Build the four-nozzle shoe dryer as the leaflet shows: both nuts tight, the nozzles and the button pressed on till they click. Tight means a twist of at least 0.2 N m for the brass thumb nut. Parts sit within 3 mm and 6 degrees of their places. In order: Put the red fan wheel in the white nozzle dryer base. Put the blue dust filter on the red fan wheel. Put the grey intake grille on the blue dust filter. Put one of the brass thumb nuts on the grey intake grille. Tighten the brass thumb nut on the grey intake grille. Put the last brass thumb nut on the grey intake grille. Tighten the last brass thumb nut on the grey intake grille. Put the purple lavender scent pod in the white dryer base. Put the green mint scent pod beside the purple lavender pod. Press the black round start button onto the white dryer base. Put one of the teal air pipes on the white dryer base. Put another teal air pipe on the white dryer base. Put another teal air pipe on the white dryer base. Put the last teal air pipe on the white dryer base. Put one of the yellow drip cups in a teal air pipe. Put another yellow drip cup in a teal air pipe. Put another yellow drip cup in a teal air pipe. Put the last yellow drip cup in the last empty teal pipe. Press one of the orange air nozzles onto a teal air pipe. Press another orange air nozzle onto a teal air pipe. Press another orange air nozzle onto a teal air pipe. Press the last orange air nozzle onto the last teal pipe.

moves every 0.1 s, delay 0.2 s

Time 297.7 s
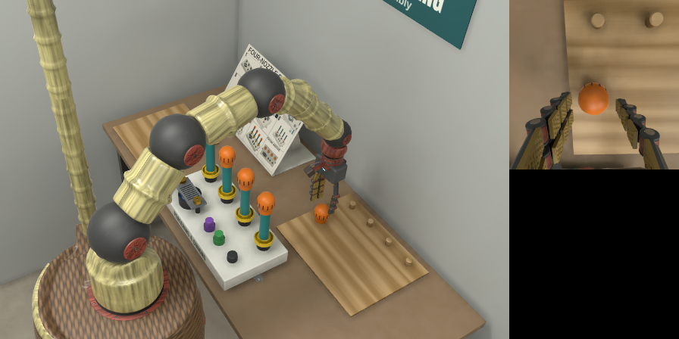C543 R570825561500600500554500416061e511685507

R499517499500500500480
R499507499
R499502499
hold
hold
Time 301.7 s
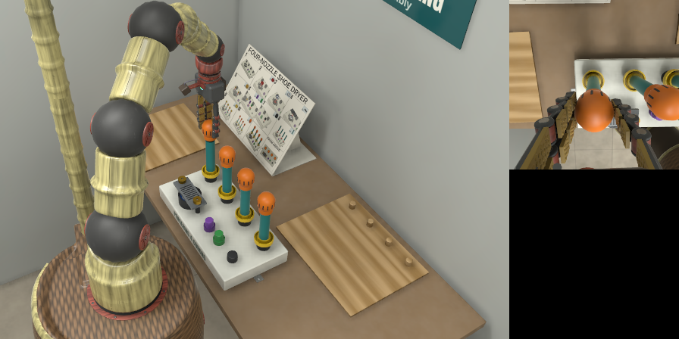C543 R479780595500600500554500416048e457650511

R498507498
R499506498
R499506498
R499506499
R499507499
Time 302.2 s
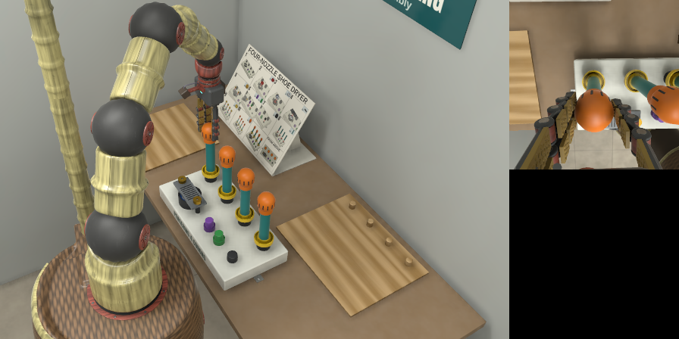C543 R479783595500600500554500416048e457651512

R499509498
R499511498
R499511498
R499514497
R499517497
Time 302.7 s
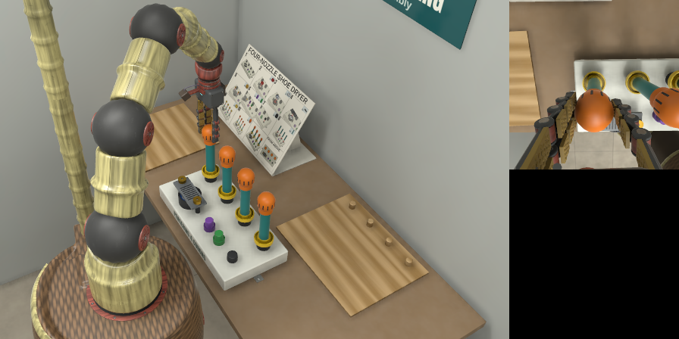C543 R479785595500600500554500416048e457653513

hold
hold
R498511496500500500490
hold
hold
